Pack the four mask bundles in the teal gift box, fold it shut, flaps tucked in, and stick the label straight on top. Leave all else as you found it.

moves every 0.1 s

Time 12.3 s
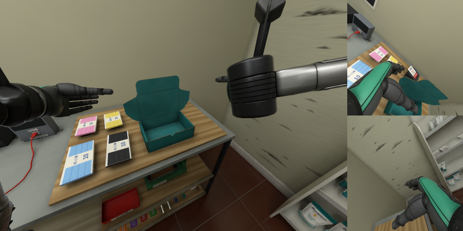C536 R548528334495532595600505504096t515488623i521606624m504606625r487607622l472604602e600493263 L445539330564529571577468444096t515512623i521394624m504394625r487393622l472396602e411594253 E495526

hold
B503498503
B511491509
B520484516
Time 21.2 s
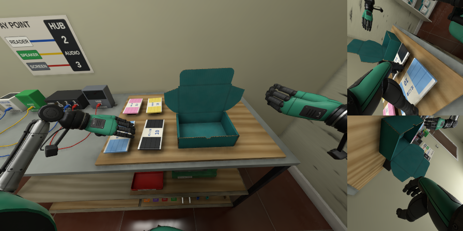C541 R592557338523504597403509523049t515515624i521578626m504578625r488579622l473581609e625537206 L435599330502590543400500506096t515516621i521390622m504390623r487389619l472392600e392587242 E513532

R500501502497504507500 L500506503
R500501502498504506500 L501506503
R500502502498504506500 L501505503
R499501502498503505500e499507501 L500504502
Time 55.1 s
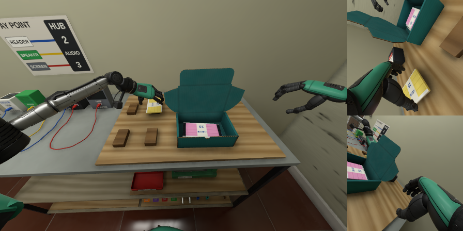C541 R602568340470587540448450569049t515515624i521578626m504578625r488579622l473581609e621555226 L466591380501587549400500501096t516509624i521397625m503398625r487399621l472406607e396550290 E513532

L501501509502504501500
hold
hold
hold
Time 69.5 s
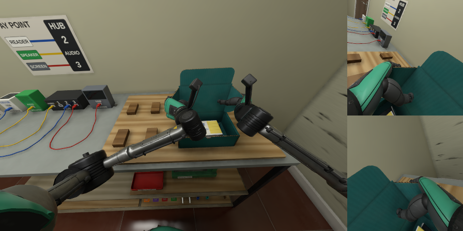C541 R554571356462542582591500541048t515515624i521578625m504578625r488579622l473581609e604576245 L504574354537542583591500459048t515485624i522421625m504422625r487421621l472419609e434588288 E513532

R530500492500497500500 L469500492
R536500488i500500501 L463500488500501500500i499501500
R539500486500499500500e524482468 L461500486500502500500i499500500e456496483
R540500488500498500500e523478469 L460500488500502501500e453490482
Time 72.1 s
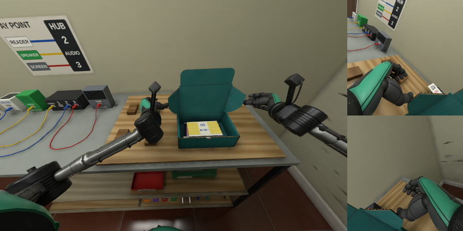C541 R577572355451543576584500554046t515517624i521578626m504578625r488579622l473581609e616566231 L482574354546542578586500449046t515483624i521422625m504422625r487421621l472419609e408585278 E513532

R484500493500499500500t500497500 L516501492t500503500e513505506
R483500495500498500500 L518500493500501500500e514504507
R486501497500495500500t500497500 L517500496500503500500t500504500e511503505
R488501500500491500500t500497500 L515500499500505500500t500504501e505501503
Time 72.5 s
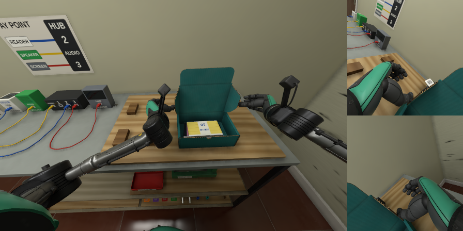C541 R570572352448543574582500557047t515516624i521578626m504578625r488579622l473581609e616567230 L490574350548542577585500447047t515484624i521422625m504422625r487421621l472419609e413587280 E513532

R492501503500487500500 L511500501500510500500
R494500504500484500500 L506500504500515500500
R495500505500483500500 L503500505500518500500
R496500505500483500500t500496501 L502500505500518500500
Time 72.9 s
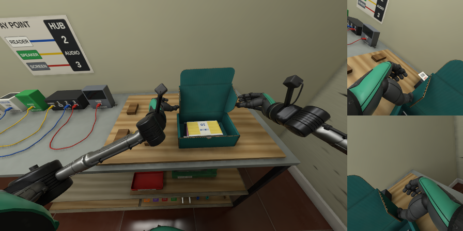C541 R566572353435543563570500571047t515517624i521578626m504578625r488579622l473581609e618563230 L493574351560542568575500434047t514484625i521422625m504422625r487421621l472419609e406584278 E513532

R496500505500483500500 L503500505500518500500t501504500e473480494
R496500505499483500500 L504499505500518501500
R496500504499483500500 L504499506500518500500
R496499504500483500500 L504500505500518500500
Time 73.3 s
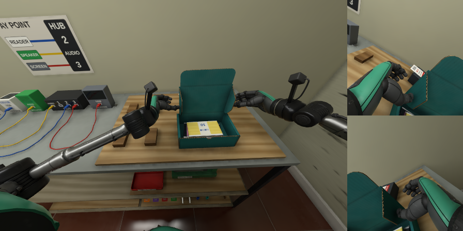C541 R564572355420543542547501588048t515515625i521578626m504578625r488579622l473581609e619556233 L496574353577542547552500415048t514485625i521422625m504422625r487421621l472419609e396576276 E513532

R494499505500482500500 L505499505501518500500
R492499504500482500500t501497500 L507499505500518500500t502503500
R491499503501482501500 L508499504500518500500
R491499503501482501500 L508500503500518500500t502502500
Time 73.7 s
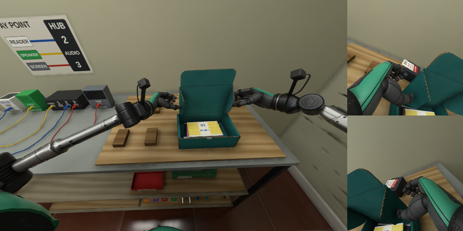C541 R562572356412543521523501597049t514514625i521578626m504578625r488579622l473581609e616559240 L499574354587542525527500404050t515486624i521422625m504422625r487421621l472419609e391568276 E513532

R490499503500482500500t502498500 L508500504500518500500t502501500
R490499504500483500500t503499499 L509500504500518500500
R490499504501483500500 L509499504500518500500t502500500
R491499503501484500500 L508499504500516500500t501499500e502478514
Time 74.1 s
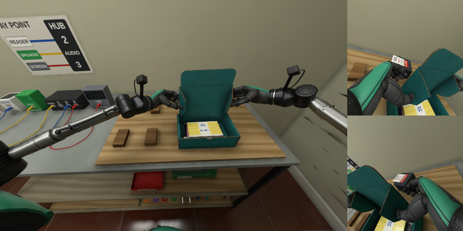C541 R558572357410543497497500600050t514513624i521578626m504578625r488579622l473581609e608562251 L503575355591542500500500400050t515487624i521422625m504422625r487421621l472419609e391561280 E513532

R494498502500490500500t503501500 L505498503500510500500
hold
Rt502502501 Lt501498500
hold
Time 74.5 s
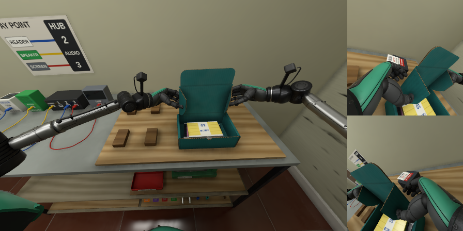C541 R556572357410543489488500599050t515514624i521578626m504578625r488579622l473581609e605562255 L504574355590542492491500400049t515486624i521422625m504422625r487421621l472419609e391557283 E513532

R499500500t501503501i500497500m500497500r500497500l500497500 Lt501497500i500503500m500502500r500503500l500502500
R496500500t500505500i500494500m500495500r500495500l500495500 L503499500t500495500i500505500m500505500r500505500l500504500
R492499499500500500500t500505500m500495500r500495500l500494500 L507499499500499500500r500505500l500504500
R491499500t500501500i500494500m500495500r500495500l500495500 L509499500t500495500i500505500m500504500r500505500l500504500
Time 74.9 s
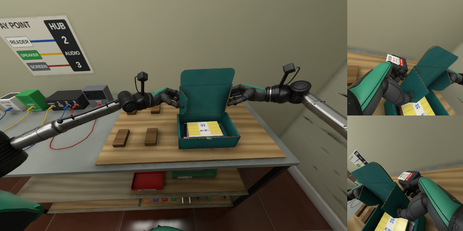C541 R555572357410543489488500599041t514517624i521573626m504574625r488575622l473576609e605562255 L505574355590542493492500400042t514483624i521426625m504426625r487426622l472422609e392558283 E513532

R491500501t501498500i500494500m500495500r500495500l500495500 L509499500t501501500i500505500m500504500r500505500l500504500
R491500501t501498500i500494500m500495500r500495500l500495500 L508499502i500505500m500504500r500505500l500504500
R492500501i500494500m500495500r500495500l500495500 L508500502i500505500m500504500r500505500l500504500
R495500502500503500500i500494500m500495500r500495500l500495500 L506500501500497500500i500505500m500504500r500505500l500505500
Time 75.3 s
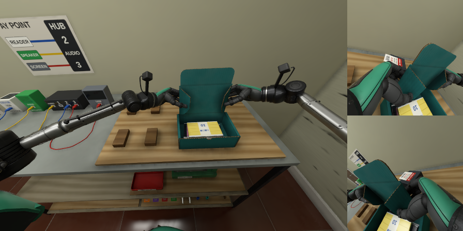C541 R551572357410543489487500599037t514515624i521565626m504567625r488568622l473570609e605562256 L509574356590542493492500400038t514484624i521432625m504431625r487432621l472428609e394560285 E513532

R496500501500505500500i500494500m500495500r500495500l500495500 L504500501500495500500i500505500m500504500r500505500l500505500
R497500500500506500500i500494500m500495500r500495500l500495500 L504500500500494500500i500505500m500504500r500505500l500505500
R497499501500507500500i500493500m500495500r500495500l500495500 L503500501500493500500i500505500m500504500r500505500l500505500
R497500501500507500500i500499499m500495500r500495500l500495500 L503500501500493500500i500505500m500504500r500505500l500506500
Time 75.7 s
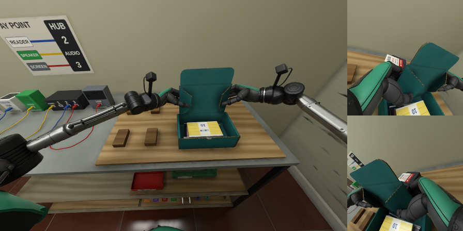C541 R550572358410543496496500600031t514515624i521559626m504561625r488562622l473563609e606563253 L510574356591542500500500400032t514485624i521438625m504436625r487438622l472434609e396563285 E513532

R497500501500506500500m500495500r500494500l500495500 L503500501500493500500i500499500m500504500r500505500l500506500
R497500501500506500500m500495500r500494500l500495500 L503500501500493500500m500504500r500505500l500506500
R497500501500506500500m500494500r500494500l500495500 L502500501500494500500m500504500r500501500l500506500
R498500501500505500500t501512499i500497499m500499499 L502500501500495500500m500505500l500506500
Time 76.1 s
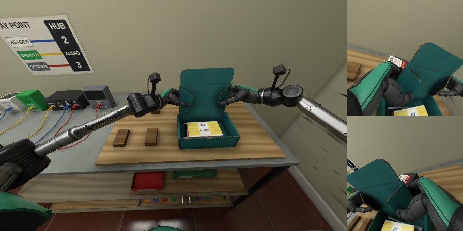C541 R549572359410543504505500600028t514515624i521559625m504555626r487555622l472557609e608562251 L511574357590542508509500400030t514485624i521438625m504441625r487443622l472442610e398568285 E513532

R498500500500504500500t503526495i500490497m500497497r500497499 L502500501500496499500m500505500r500499500l501505500
Rt504536490i499485494m500494496r501495498 Lm500505500l501501500
Rt503530489i499486494m501492495r501493497l500498500 L500500500500499500500t501499500m500505500
Rt501520493i499487495m501489496r501493497 Lt501488499i500503499m500501499r500501500
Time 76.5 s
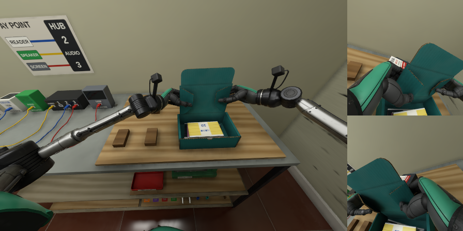C541 R549572359410543507508500600004t516534622i521552623m504553623r488553622l472555609e609562250 L511574358590542512513500401029t514486624i521437625m504446626r487442622l472444610e399569284 E513532

Rt501521492i499485494l500495500 Lt502474496i500510497m500504497r500503499
Rt502523491i499485494m500489496r501493497 Lt503464490i499516494m500508495r501504498l500501499
Rt502526490i500483493m500488495l500496500 Lt503470490i499514494m501511494r501504498l501503499
Rt502528489i502482493m501488495r501494497l501498499 Lt502479492i499514495m501516493l500502499
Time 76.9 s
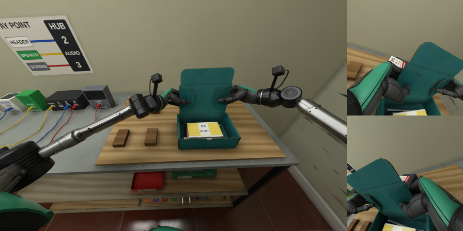C541 R549572359410542507508500600003t515532623i518550624m503550624r488550621l472551610e609562250 L511574358590542512513500401003t515465621i520446623m504447624r488446620l473445609e399570285 E513532

R500500499t502528489r501494497l501498499 L499499499t502479492i500515494m501517492r500501500
Lt502478491i500516494m500517492
Lt502476490m499517492r500501500
R499500500 L501499499i496514494
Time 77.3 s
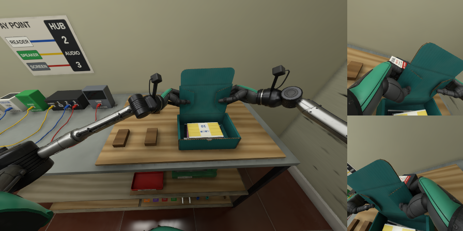C541 R549571359410542507508500600003t515531623i519548624m502548625r488549620l472550609e609562249 L511574358590542512513500401002t516467623i525449623m505450625r488447620l473446608e399569284 E513532

hold
R500500500t501516495i500492496m502495497r500498499 Lt501487496i499507497m500508495
Rt500501500i500499500m500499500r500501500l500501500 L500500499t501500500i507501500m500500499
R501500500t500499500i500501500m500501500 L499500499t501501500i507500500m500499500r500498500l500499500
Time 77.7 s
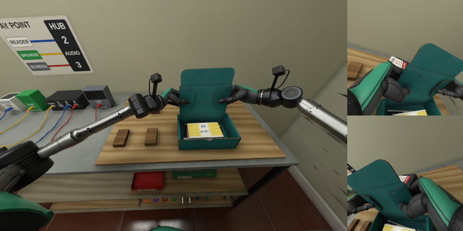C541 R549571359410542507508500600005t515529624i519549624m502549625r488549621l472550609e609562250 L511574357590542512513500401004t515468623i522448624m504449626r488447620l473446608e399569284 E513532

R501500500t500499500i500502500m499502500r500502500l500502500 Lt501501500i503499500m501499500r500497500l500498500
R502500500t500499499i500502499m499502499r500502500l500503500 L498500500t501501499i501498499m501498499r500497500l500497500
R505500500500501500500t500499500i500503500m499503500r500503500l500503500 L496500500t500502499i501497499m501497499r500496500l500496500e495495499
R507499500t500494500i500512501m500512500r500512501l499511500 L493500499t500508500i501489500m500486499r500490501l499490501
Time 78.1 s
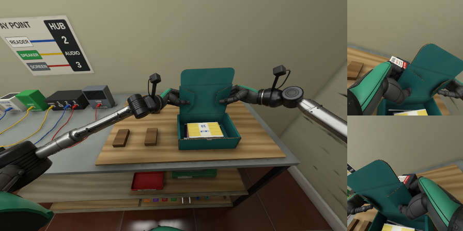C541 R550572359410543508509500600011t515525624i519552624m501551625r488552620l472553609e609562249 L510574357590542512513500401011t516472623i526445624m505446626r488444620l473443608e398568284 E513532

R509499499500502500500t500489500i501519501m501518501r500515501l499519500 L491499499500499500500t499514501i498480501m500479499r500484501l500487501
R511500498t500483499i501518500m501520500r500521501l500519501 L489499499t499518501i494476500m499480499l500483501
R513500498500502500500t500483499i502516500m501516500r500514500l500514501e506496494 L488500498500499500500t499516501i496487501m499489500r499489501l500486500
R516500498500502500500t500487500m502510500r500511500l501511500 L485501498t500510500i498497501m499497501
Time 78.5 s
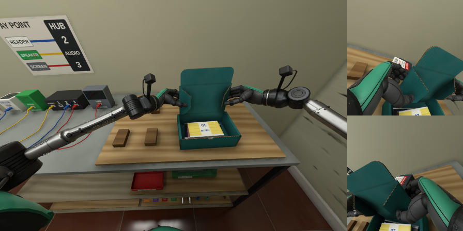C541 R554572359410543509511500599045t515511624i520571625m502571625r487571622l471572610e611561247 L506574357590542513514500401049t515488624i522423624m504425625r488428621l472427610e394566282 E513532

R518499498500502500500 L482500499500499500500
R522499499t500502501 L478499499t500498500i499502500
R526500500t500506500 L474500499t500493501
R523492500502501496500t500508500 L478501501503503501500t500492501
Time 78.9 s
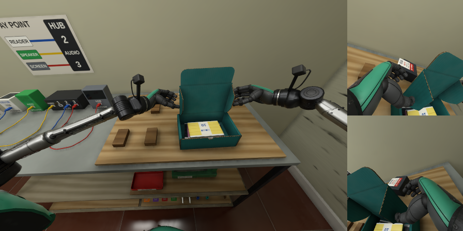C541 R564571358410543512513500599058t515506624i521578625m504578625r487579622l472581609e613561245 L496574356590542514516500401053t515492624i521423625m504424626r487424622l472421609e388561276 E513532

R512478498504502489500t500507500 L489503505509508502500t500492500
R501467497506503485500t500506500 L499504507512511503500t500494500
R493466497506503483500t500505500 L503506507513512503500
R488470497506503484500 L505506506513512502500
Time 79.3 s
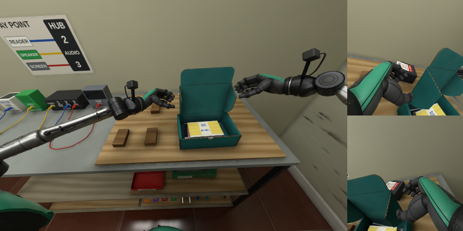C541 R566560357421558519516490598050t515513624i521578625m504578625r487579622l472581609e616553243 L494576358590544508501516401045t515484625i521424625m504424626r487424622l472421609e386557276 E513532

R485474498506502486500 L506506506512511502500
R483477498506502487500e502481503 L506505506511510502500
R480478498506502485500 L506505506511510502500e508469519
R476478498506503484500 L505506507512510503500e511473519
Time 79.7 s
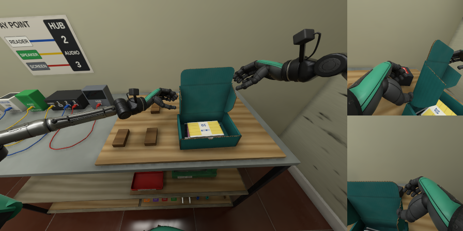C541 R559551357436572527516478596048t515515624i521578625m504578625r487579622l472581609e617545244 L497578361589545501485533407044t515483625i521424625m504424626r487424622l472421609e389548283 E513532

R472479499506503484500 L506509506513512503500
R471480500506503484500 L507509506513512503500
R471481501507503483500 L508509505513512504500
R470482500507503483500 L509509505513512504500
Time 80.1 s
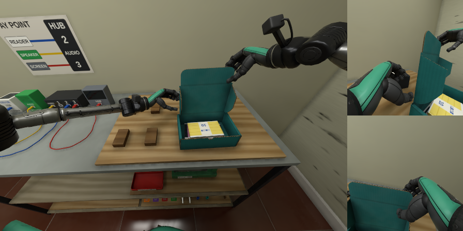C541 R548542357456582537513466593048t515515624i521578625m504578625r488579622l472581609e614539251 L500582363587550495467549419044t515483625i521424625m504424626r487424622l472421609e395542291 E513532

R470482500507503483500 L509510505513513503500
R470482500507503483500 L510510504513513503500
R469483501507503483500 L510510503513512503500
R469484500507503483500 L511511502513512503500
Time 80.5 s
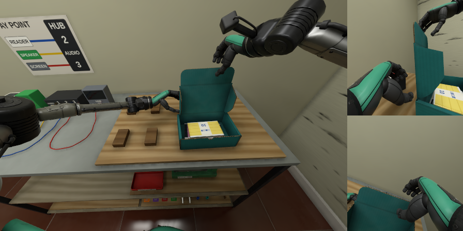C541 R536535358479586547508454588048t515515624i521578625m504578625r488579622l472581609e606534261 L504587365583555489451561438044t515483625i521424625m504424626r487424622l472421609e404543298 E513532

R469485500506502483500e475480522 L512511501513512502500
R470486500506502484500e474480520 L513511500514512502500
R480490500505502489500 L513511499514512503500
R492496500 L514511499513512503500
